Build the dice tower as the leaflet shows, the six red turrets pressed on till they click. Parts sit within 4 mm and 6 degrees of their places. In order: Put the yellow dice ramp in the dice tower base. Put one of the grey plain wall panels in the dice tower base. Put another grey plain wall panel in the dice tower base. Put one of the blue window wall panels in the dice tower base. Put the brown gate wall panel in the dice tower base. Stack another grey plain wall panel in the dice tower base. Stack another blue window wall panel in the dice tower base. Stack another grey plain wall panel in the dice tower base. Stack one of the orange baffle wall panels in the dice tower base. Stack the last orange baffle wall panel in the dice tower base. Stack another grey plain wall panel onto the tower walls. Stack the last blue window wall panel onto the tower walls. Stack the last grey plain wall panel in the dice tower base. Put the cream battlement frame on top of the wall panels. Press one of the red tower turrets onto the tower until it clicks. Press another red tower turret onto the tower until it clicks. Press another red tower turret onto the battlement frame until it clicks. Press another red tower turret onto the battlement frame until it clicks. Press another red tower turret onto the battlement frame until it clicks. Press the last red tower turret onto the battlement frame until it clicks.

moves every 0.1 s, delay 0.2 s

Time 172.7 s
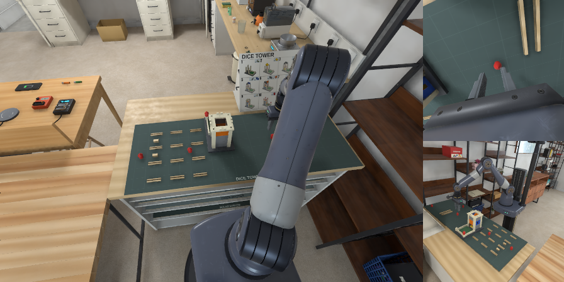C553 R574664391500600500599500513035e553551331

hold
R500500499
hold
hold
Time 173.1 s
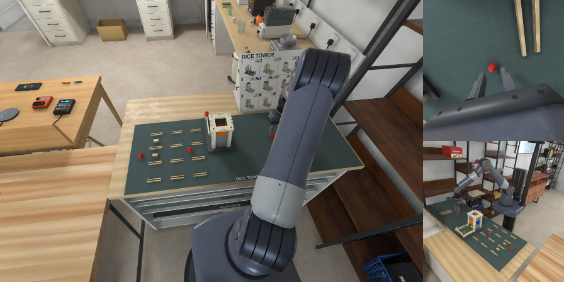C553 R577668390500600500599500513035e555553332

hold
hold
R499499499
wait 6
R499506500
R499512500501499500500
R499517500
